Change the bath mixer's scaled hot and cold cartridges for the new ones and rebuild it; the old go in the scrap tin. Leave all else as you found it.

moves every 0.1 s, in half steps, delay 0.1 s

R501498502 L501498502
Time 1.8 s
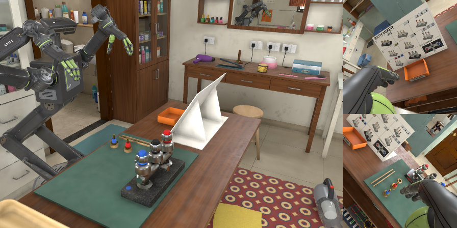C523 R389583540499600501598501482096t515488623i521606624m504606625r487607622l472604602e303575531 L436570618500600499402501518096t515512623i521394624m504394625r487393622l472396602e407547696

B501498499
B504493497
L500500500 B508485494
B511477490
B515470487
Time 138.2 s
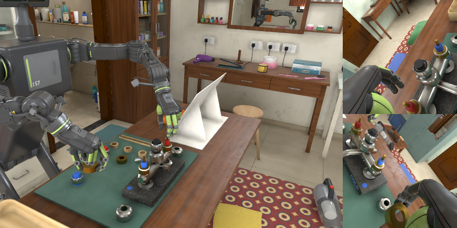C523 R445615417500600500600500505037t514521624i524573626m506572626r490543556l478542551e346578410 L499613482499600496450503587064t514493625i524412626m506416625r490460560l478460554e464561578

L405494526502500499500t501504500i500497500r500500502l500500503e498476537
L401528527504500501500r500500502l500500502
L405550526r500500502l500500502
L409560524503500501500r500500502
L411564524r500500502
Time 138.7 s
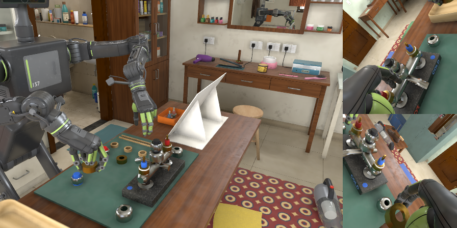C523 R444615417500600500600500505037t514521624i524573626m506572626r490543556l478542551e346578410 L474618488500600498450502587080t515501624i523405626m506406625r490460564l478460559e464557586

L416564522502500499500r500500502
L422566520l500501501e502536487
Re502496499 L448568515e502536487
Re503508501 L475572507501500502500
L491570503
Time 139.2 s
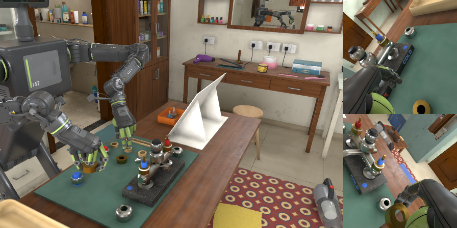C523 R444615417500600500600500505037t514521624i524573626m506572626r490543556l478542551e346577410 L456637492500600500450501587080t515501624i523405626m506406625r490460566l478461560e465566586

L499556503
L501534504
hold
hold
hold
L499498503
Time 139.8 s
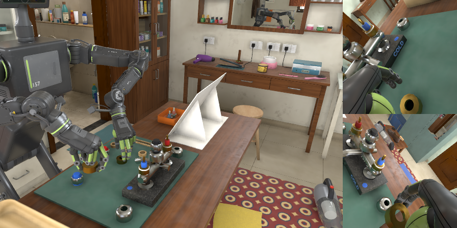C523 R445615417500600500600500505037t514521624i524573626m506572626r490543556l478542551e346579410 L456647492500600500450500587080t515501624i523405626m506406625r490460566l478461560e464574584

L499498503
L499506503t500488500i500511500m500512500
L498520501
L498530501t500489500i500511500m500512500
L499532503t500490500i500511500m500512500
L499524503t500490500i500511500m500511500
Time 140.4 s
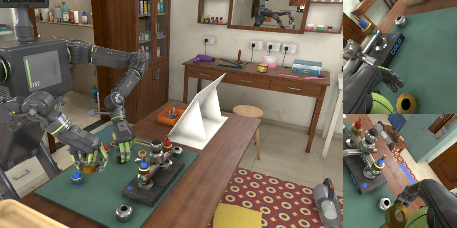C523 R445615417500600500600500505037t514521624i524573626m506572626r490543556l478542551e346579410 L456651492500600500450500587058t515490625i523416626m506418625r490460566l478461560e464577583

Lt500491500i500510500m500505500
L499500503t500498500m500504500
Lt500497499i500503499
Lt501483496i499509498m500509498r500499498l501499498
Lt502469491i499515496m500514495r500500497
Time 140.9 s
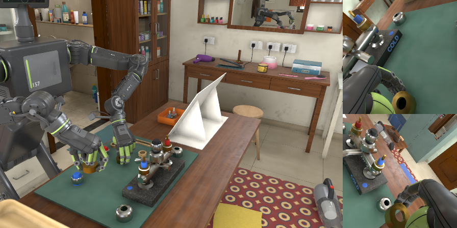C523 R445615417500600500600500505037t514521624i524573626m506572626r490543556l478542551e346579410 L456655492500600500450500587040t515482624i524427625m506428625r490460566l478461560e463579583

Lt503466490i498516496m500515495l501499497
Li498518495m500517494r500500497l501500497
R513494512 L501480502t503472492i498516496m500515495r500500497
R535490528 L504450501t502475494i499514497m500513496r500500497l500500498e505466502
R559486545 L518426498t502479495i499511498m500510497r500500497l500500498e506442500
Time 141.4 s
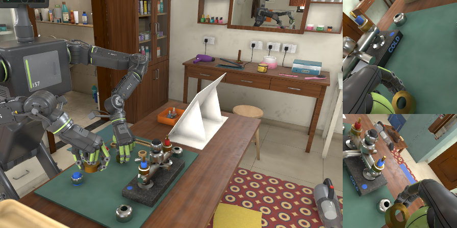C523 R447615418500600500600500505037t514521624i524573626m506572626r490543556l478542551e347579411 L456652492500600500450500587037t515480624i524428625m506429625r490460561l479460556e463579584

R575484556 L537414495t501484497i499509499m499508498l500500498
R584484561 L554412489t501488498i499507499m499506499r500499497l500499498
R583484559 L565420485t501491499i499506499m500505499l500499498
R581484560 L575426484t501493499i499505499m500504499l500499498
R580486558 L579432482t501493499i499504499r499499499
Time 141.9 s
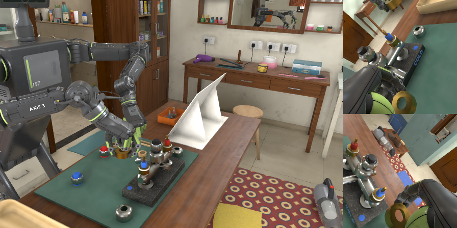C523 R468612433499600500600501505037t514521624i524573626m506572626r490543556l478542551e369578418 L469630489500600500450500587038t515482625i524428626m506429626r490459558l479459553e464563585

R566502548 L581434482r499498499
R541526532 L580436480t501489498i499505499l500499500
R518532515 L582436479t501486498i499507499m500506498e497482467
R501516504e504504505 L583438477t501484497i499508499m500507498r500499499l500499499e494486460
L570462481t501483497
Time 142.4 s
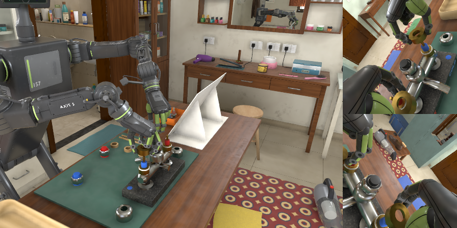C523 R481616442499600500600501505037t514521624i524573626m506572626r490543556l478542551e383579427 L493613484499600500450500587038t516481624i523428626m506429625r490457557l478458552e464556580

L547502488t501484497i499509498
L526522495t501486497i499508498
L511514500t501487498m500506498
R499496503 Lt500488498i500507499
hold
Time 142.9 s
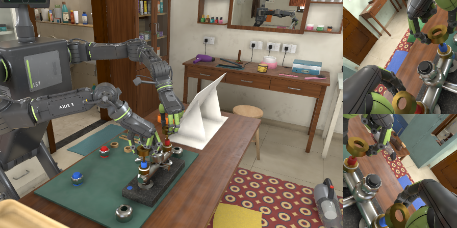C523 R481616442500600500600500505037t514521624i524573626m506572626r490543556l478542551e383578427 L503613481500600500450500587038t516481624i523428626m506429625r490457556l478458551e463559573

Lt501486497
Lt501487498
Lt501488498
R496498499 L496496501t501489498
Li499506498m500505498
Lt501490498
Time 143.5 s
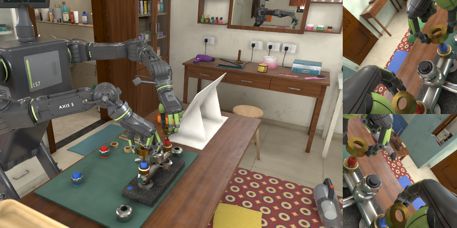C523 R481616442500600500600500505037t514521624i524573626m506572626r490543556l478542551e383578427 L502613481500600500450500587038t516481624i524428626m506429625r490457556l478458551e463559574

Lt501489499
Lt501484497i499507499m500507498
R499498503 Lt502477495i498511498m500510497
R499508503 L498498501500504500500
R497522503 L498500501500508500500
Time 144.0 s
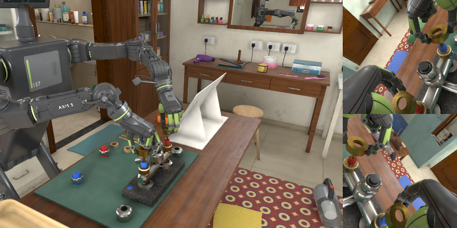C523 R481616442500600500600500505037t514521624i524573626m506572626r490543556l478542551e383578427 L502613481500600500450500587037t516481624i524428625m506429625r490457556l478458551e463559574

R496538501 L498502501500508500500t501480496
R498546501 L496500501500508500500t501482496i499510498m500509498
R498542501 L496500501500508500500t501483497m500508498
R496532501502498499500 L498500501500508500500i499509498
R498524501501494497500 L498500501500508500500t501484497i499508498
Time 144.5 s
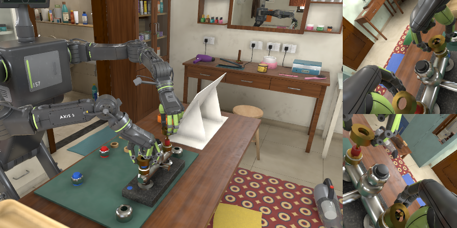C523 R481626442499600500600501505037t514521624i524573626m506572626r490543556l478542551e382584428 L502614481500600500457500590037t516481624i524429625m506429625r490457556l478458551e464560573

R498520501499488498500 L498500501500508500500t500485498m500507498
R499510503500480500500 L496504501500508500500t500486498i499507499m500506498
R498502501500476500500 L496510501500506500500
R496500501498482501500 L499526503t501487498
L498544501t501488498
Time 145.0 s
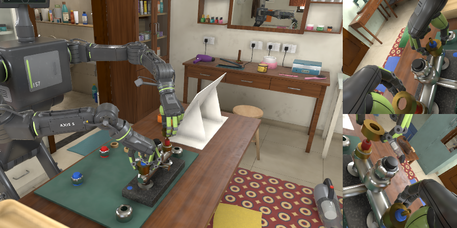C523 R481631442500600500598500519037t516521624i523573626m506572625r490543556l478542551e382586428 L502616481500600500463500593038t515482625i524428626m506429625r490457556l478458551e464563573

Rt499526493i499485496 L496544501t501489498i500506499m500505499
L496534501t501490499i500505499e498518494
L497526503499494498500m500504499e500510494
Rt498527492i499484496m500488496 L497520503499488498500e499506498
Rt498529491i499483496m500487495e503496503 L499510503500480500500t500491498e500494494
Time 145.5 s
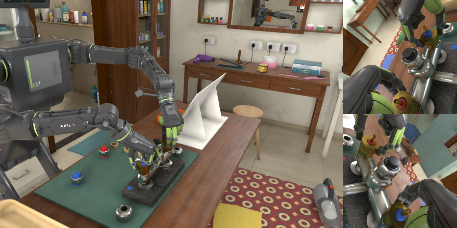C523 R481631441500600500598500522036t517521624i523574626m506571625r490543556l478542551e382586429 L502627481500600500462500592038t516482625i524429626m506429626r490457556l478458551e464568572

R495498504 L499502503500474500500l500501501
Rt498529491i499482496m500486495 L498500501500482500500t501492499i499504500r500500501
Lt503488498i499505499
Lt505482497i499506499m500507498l501500500
Li499507498r500500499
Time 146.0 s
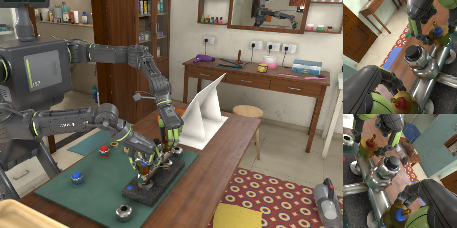C523 R481631442500600500598500521036t516522624i524574626m505571625r490543556l478542551e382585428 L502628481500600500449500586038t513482624i524429626m506429625r490457557l478459552e464565572

Rt497522494i498487497m501490497 Lt504487498i499505499m500505498r500500499
Rt499508499i499495499m500496499 Lt501496500i500502500m500502500l499500500
R496498501500500500500t500499500i500501500m500501500 L501498502t500502500i500499500m500499500r500500501
R500500487500508500500t500497500i501503500m500503500 L512502510t500504500i500497500m500497500
R501504472500518500500t500495500i501505500m500505500 L524506519500502500500t500505500i500495500m500494500
R502504465500522500500t499491500i500508500m500509500r500498504l501498503 L529508521t501506500i499489500m500490500r500500503l501500501
R504502469500520500500t499493500i499507500m500507500r500499504l500499503 L526506518500502500500t501503500r500502506l502502503
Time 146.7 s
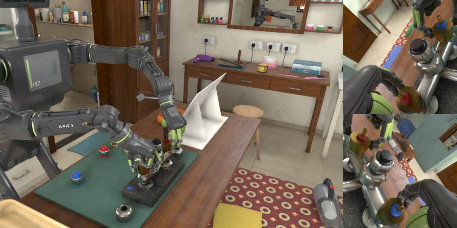C523 R481632437500600500599500512045t516517624i524578626m505576625r490543556l478542551e382585428 L506629483500600500450500586046t513487624i524425626m506425625r490457557l477459552e464567573

R502498482500512500500t499496500i499502500m501504500r500498507l501498505 L515500512t501501500i499495500r500501504l501501503
Rl500499503 Lt501499500r500500503l501501505
Rr500500504l500500502 Lr500500502l500501504
Rr500500502l500500502 Ll501501504
Rt500506500i500495500m500495500r500500503l501499503 Lt500494500i500504500m500505500r500502503l500500503
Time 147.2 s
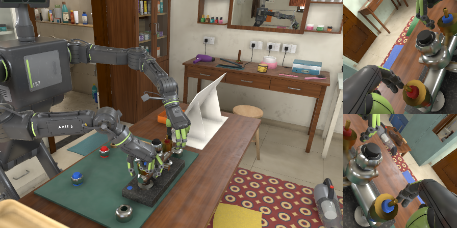C523 R482632434500600500600500505055t515512624i523582626m506581625r490541563l478540556e382585428 L509630485500600500450500587055t515488624i523418626m507419625r490458563l478461557e464568573

R498496501t500505500l501499503 L498496501t500495500
R498494501t500505500i500495500m500495500 Lt500495500i500505500m500505500r500501502l500500501
Rt500504500i500495500m500496500 L496494501t500496500i500505500m500505500
R499496503t499500500i500499500m500499500 Lt500499500i500501500m500501500
R505496507t500509499i500495499m500496499r500500499l500500499 L489498506t501491499i500505499m500505499r500500499l501500499
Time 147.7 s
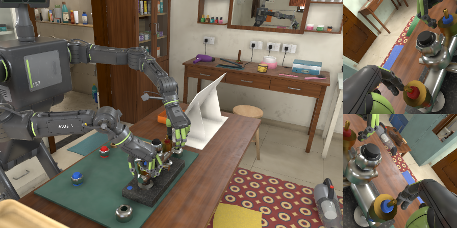C523 R482632434500600500600500505042t515518624i523575626m506575625r490540566l479539559e382585428 L509629485500600500450500587042t515482624i523424626m506425625r490460566l478461560e464568573

R511498517t500502500i500498500m500499500r500499500l500500501 L477498508t500498500i500502500m500501500r500500501l501500500
R510498541t501510499i500493499m500495499r500500499l500500499 L456498497t501491499i500507499m500506499r500500499l500500499
R503498563t500498500i500501500m500500501r500500501l500500501 L440498481t499502500i501500500m500499500r500500501l500500501e499486498
R487496571i500501500 L438500463500502500500i501504499e498488475
R472496565t512502501 L453500459i501508499m500501500
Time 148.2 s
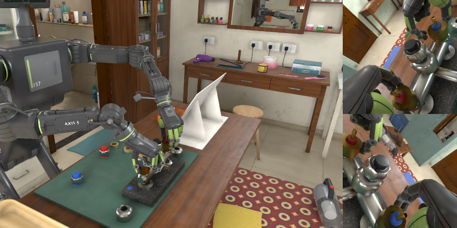C523 R484632441499600499600501505043t504514623i523571625m506572625r490540566l478539559e384585430 L501629482500600500450500586040t515477624i524423626m506423626r490460566l479461560e464566575

R470496522t513509501m500501500 L498496475t500497500i499500500m500505499l500500499
R475500473t504505500 L535498492t500501500i500501500m500501500l500500499
R490502444t499501500r500500499 L554500515i500499500
R503504425m499494498 L560500538t496497500
R517504447m499491498 L534500541t493490499
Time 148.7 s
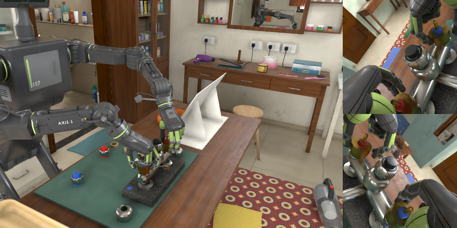C523 R480631440500600500600500506042t517521624i525579626m507577626r490540566l478539560e380586427 L506629481500600500450500587046t518487625i524427625m506427625r490460566l479461559e463568569

R527500486i499493499m500497499 L494500532
R520496533i500498500m500500501e526492520 L457496511t500498500e504484522
R505496562499500498500e515496512 L438494488t501501500e500480500
R486496569i500501500m500501500 L439496467i500505500
R473496561t509507500 L457500458i500510499
